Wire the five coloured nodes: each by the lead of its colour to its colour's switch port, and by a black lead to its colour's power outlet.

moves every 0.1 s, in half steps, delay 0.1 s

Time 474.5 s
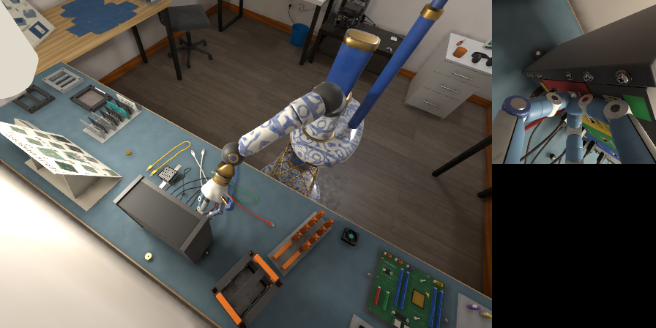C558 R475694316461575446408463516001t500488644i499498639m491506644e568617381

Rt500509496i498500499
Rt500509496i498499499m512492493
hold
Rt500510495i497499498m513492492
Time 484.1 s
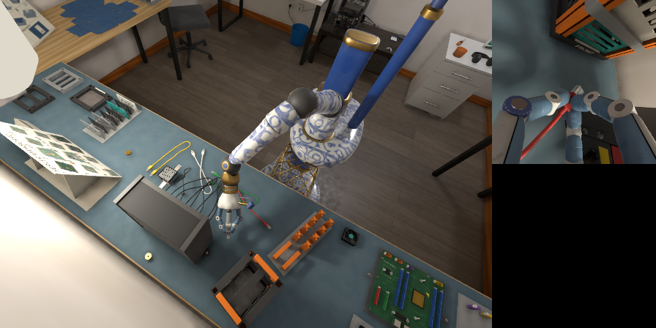C558 R497714315496562422411461475006t500486646i504502642m488507646e556620389

R483422555500538496500t500511495i495497497m512489492
R472432542500540496500t500511494i495497497m512488491
R462442528499540497500i497498498
R455456512499538497500
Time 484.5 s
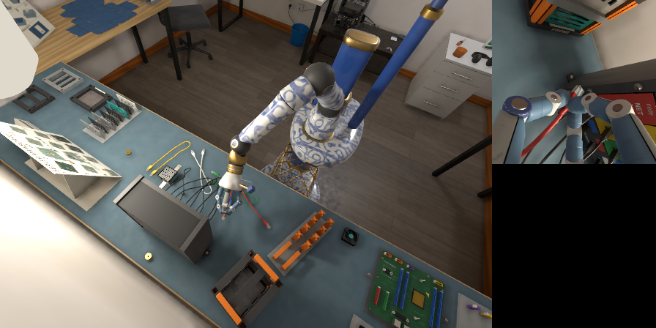C558 R492699325475562426407464501003t500486646i501500640m489507646e565608396

R453470500498534499500t500507497i502501501m507490495
R458484488498528499500i501501501
R466494484500520500500
R475502483500512500500t500509495i499499499m509489493
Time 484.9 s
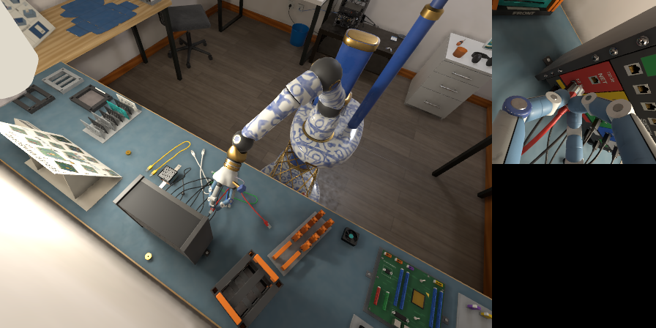C558 R482694325460562432409465522004t500486646i502501641m488507646e566608395

R483506485500506500500t500506497i503502501m504492496
R491504492t500504498i505503503m503493497
R498502496t500505498
Ri502502502m504493497
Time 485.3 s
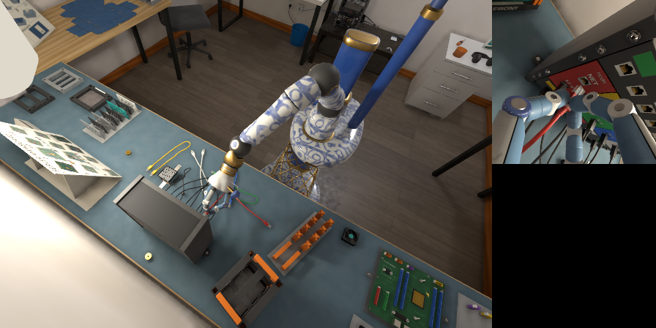C558 R479695322457562434410465526006t500486646i503502641m488507646e565610393

Rt500506497i500500501m506492496
Ri501500500m504493497
Rt500505497m504494497
Rt500505498i501501500
